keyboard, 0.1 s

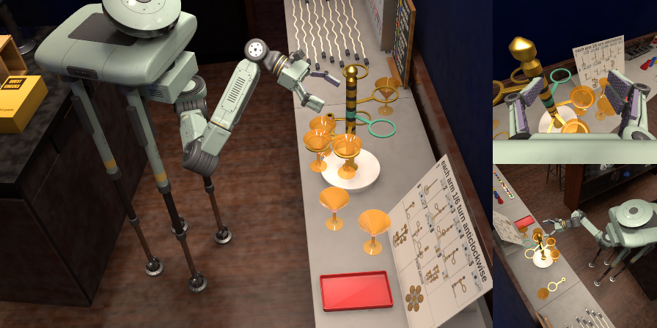R 118 969 1230, 79 37 -48, -52 -1 -86, 104. Base. Camera 2209, -9 70 71, 99 12 0

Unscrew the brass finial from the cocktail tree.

> d9 r16 w13 e1
